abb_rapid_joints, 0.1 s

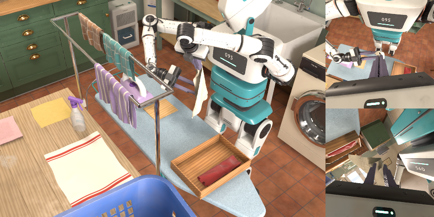R joints 99 58 -121 114 8 53 105, 323 -32 1107, -30 95 -7, -75 -19 64, 26. L joints 135 3 -119 52 -11 115 71, 374 16 1289, -50 -16 -85, -33 94 1, 2. Torso joints 399. Base. Camera 1276 843 2102, -49 -58 -66, -76 65 -1
T_ROB_R: MoveAbsJ [99.4,58.1,-120.5,114.2,7.6,53.2,104.5], vmax, fine, tool0;
T_ROB_R: g_MoveTo 26.0;
T_ROB_L: MoveAbsJ [134.9,3.5,-118.7,51.9,-10.7,115.2,70.6], vmax, fine, tool0;
T_ROB_L: g_MoveTo 1.8;
Set_torso [399.2];
Set_base [0.0,0.0,0.0];

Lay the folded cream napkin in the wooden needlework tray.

T_ROB_R: MoveAbsJ [98.9,57.9,-120.3,114.3,8.0,52.9,104.1], vmax, fine, tool0;
T_ROB_L: g_MoveTo 2.9;
Set_base [-0.1,0.0,0.0];
